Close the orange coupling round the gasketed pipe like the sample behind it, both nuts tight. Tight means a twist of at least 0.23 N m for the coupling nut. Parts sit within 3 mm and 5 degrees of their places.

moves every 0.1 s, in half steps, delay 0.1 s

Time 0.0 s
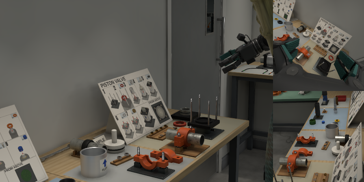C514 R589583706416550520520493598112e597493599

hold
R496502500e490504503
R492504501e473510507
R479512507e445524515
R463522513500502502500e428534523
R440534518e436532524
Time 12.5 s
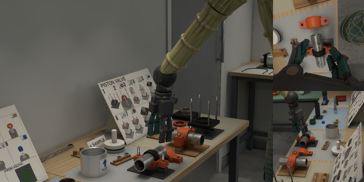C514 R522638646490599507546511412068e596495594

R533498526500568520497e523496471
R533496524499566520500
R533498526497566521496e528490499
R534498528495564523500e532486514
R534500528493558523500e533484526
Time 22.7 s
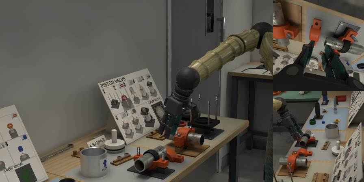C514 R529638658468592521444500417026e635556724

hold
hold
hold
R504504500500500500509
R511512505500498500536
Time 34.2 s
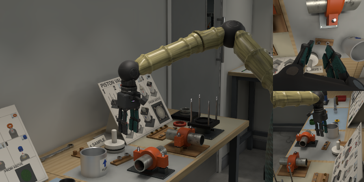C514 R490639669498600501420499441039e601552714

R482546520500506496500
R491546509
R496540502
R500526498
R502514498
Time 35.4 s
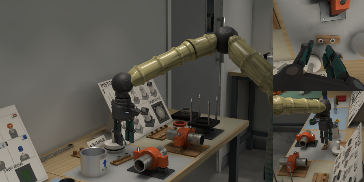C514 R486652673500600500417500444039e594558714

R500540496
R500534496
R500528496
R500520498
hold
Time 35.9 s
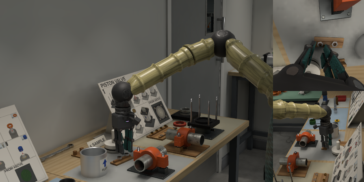C514 R486661672500600500418500443027e591562714

R502502500
R502500498500498500473
R500500498
hold
hold
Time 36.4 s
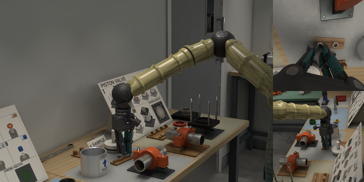C514 R486662672500600499418500442016e591562715

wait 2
R500492500
R500484500
R502468498
R503454496500502500500
R511440489500506502500
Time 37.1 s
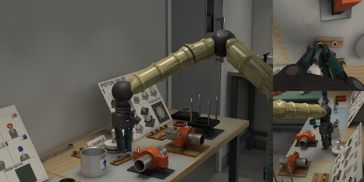C514 R486659673500600499418500442016e592561714

R523436477500512502500
R540434463502524504500
R552436449503538506500
R566442433501552508500
R579452424499564506500
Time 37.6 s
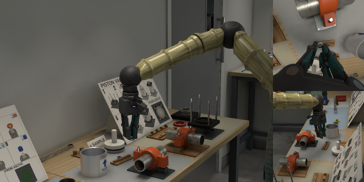C514 R494642665496600501409497459016e602551714

R587470419496566500500
R586486417493562495500
R579496424493554491500
R570502435495542489500
R554512449497528492500
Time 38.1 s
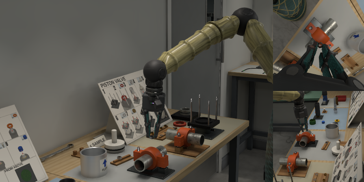C514 R517635643496600502401496515016e612538709

R538524463498518496500
R520532479
R505532493
R500524498
R500514498
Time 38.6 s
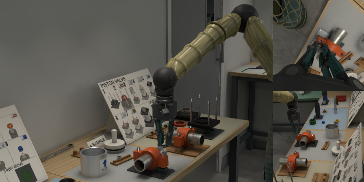C514 R526641635500600500405499530016e611536706

hold
hold
R500500500
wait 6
R500504498
R498508498
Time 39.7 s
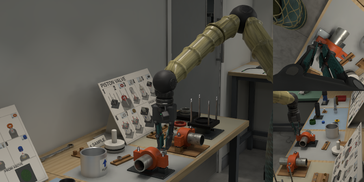C514 R526643635500600500404500530016e610536707

R498508500
R500506500
R500506498
R500506498
R500506500
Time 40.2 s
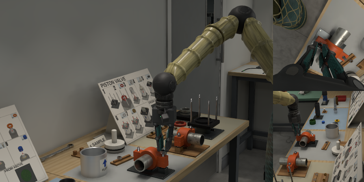C514 R525645635499600500404500530016e608537706

R502508500
R502508500
R500508498
R500508498
R500500500
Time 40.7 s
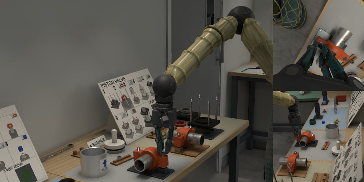C514 R525647635500600500405500530016e608537707

hold
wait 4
R506500497500546500500
R511500493500590498500
R513500488500604498500
R510500487500606498500
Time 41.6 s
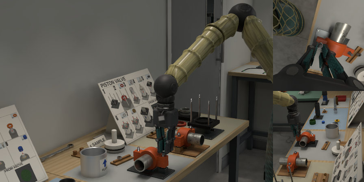C514 R527647634500600500420500559016e608533703

R508500485500606498500e496438436
R504500483500606498500e493436428
R500500482500604498500e490438423
R498500482500604498500e488440417
R494500483500606498500e485444413
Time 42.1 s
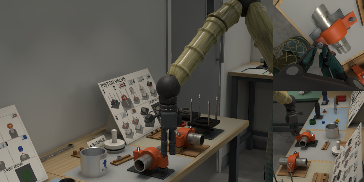C514 R529647630500600500507500600016e607516686

R490500485500606498500e484446407
R488500485500604500500e484450403
R486500488500604500500e482454402
R485500492500604500500e481460400
R483500494500604500500e481466398
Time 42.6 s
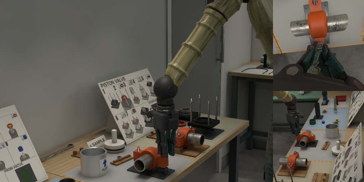C514 R526647627501600500588500547016e602503660

R481500496500604500500
R484500500502600500500
R486500502502580500500e488490449
R490500501502556500511e495500493
R494500501500528500500
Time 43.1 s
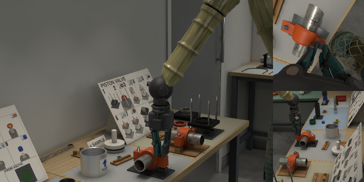C514 R522647627501600500590499457016e598496638

hold
R500498498500500502500
hold
R502500500
hold
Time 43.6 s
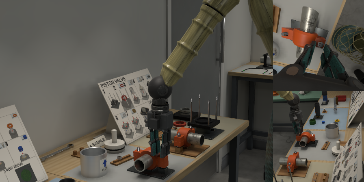C514 R522647627500600500584500446027e598497638

hold
hold
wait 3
R500500500
R500502500
hold
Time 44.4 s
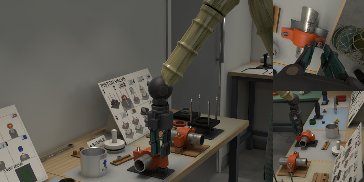C514 R522647627500600500584500446027e598497639

hold
hold
R505498495500454500500
R513500494500406500500
R518500500500390500500
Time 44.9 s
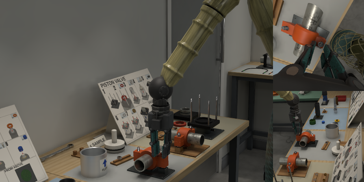C514 R522647626500600500595500468027e598497642

R516500502500390500500
R516500502500392500500e516538597
R515500506500392500500e516542595
R513500508500390502500
R512502513500390502500
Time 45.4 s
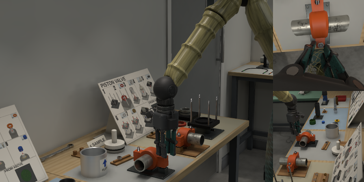C514 R527647627500600500574500567027e603507670

R508500513500390500500
R506500513502390500500
R502502516502390500500e509560571
R500500514500392500500e508560564
R496500515500394500500e505558558
